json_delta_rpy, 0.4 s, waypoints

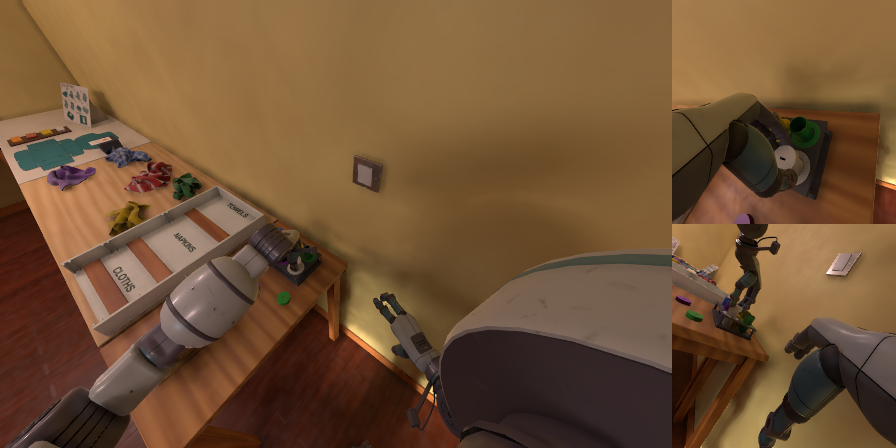R 279 -308 73, 57 -10 -82, 80 -14 58, 119, tips 21 -14 152, 30 130 154, 6 130 154. L 615 -167 103, 0 -2 -100, -90 43 -1, 36, tips 21 -29 153, 34 -84 155, 9 -87 154. Camera 134 -42 742, 61 -37 -70, -52 -85 0

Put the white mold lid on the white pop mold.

{"right": {"position": {"x": 0.1, "y": 0.1, "z": 0.0}, "thumb": {"thumb_x": -0.1, "thumb_y": 0.1, "thumb_z": 0.0}, "index": {"index_x": 0.0, "index_y": -0.1, "index_z": 0.0}, "middle": {"middle_x": 0.0, "middle_y": -0.1, "middle_z": 0.0}}, "left": {"position": {"x": -0.1, "y": 0.1, "z": -0.8}, "grip": 0.33, "thumb": {"thumb_x": 0.0, "thumb_y": 1.1, "thumb_z": 0.0}, "index": {"index_x": -0.1, "index_y": -2.0, "index_z": 0.1}, "middle": {"middle_x": 0.0, "middle_y": -2.2, "middle_z": 0.2}}}
